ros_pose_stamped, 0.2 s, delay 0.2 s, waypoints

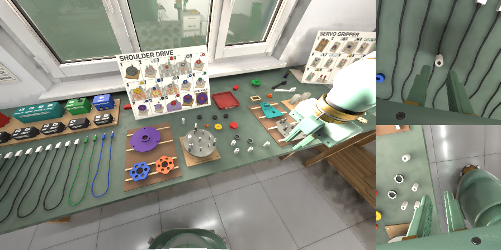R 406 -317 172, -1 0 -100, -94 -34 1, 20. L 315 749 71, 0 0 -100, 35 -94 0, 26. Base. Head 0 51. Camera 212 0 495, 63 0 -78, 0 -100 0
right_pose: {position: {x: 0.4060, y: -0.3167, z: 0.1723}, orientation: {x: 0.818, y: -0.575, z: -0.003, w: 0.002}}
right_gripper: {position: 0.0195}
left_pose: {position: {x: 0.3148, y: 0.7486, z: 0.0707}, orientation: {x: -0.984, y: -0.176, z: -0.001, w: 0.000}}
left_gripper: {position: 0.0257}
base: {forward: 0.0000, left: 0.0000, turn_left: 0.000}
head: {pan: 0.000, tilt: 0.891}

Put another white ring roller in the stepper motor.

right_pose: {position: {x: 0.4061, y: -0.3158, z: 0.1718}, orientation: {x: 0.816, y: -0.579, z: -0.003, w: 0.007}}
left_pose: {position: {x: 0.3157, y: 0.7478, z: 0.0263}, orientation: {x: -0.984, y: -0.176, z: 0.001, w: -0.001}}
base: {forward: -0.0001, left: 0.0004, turn_left: 0.000}
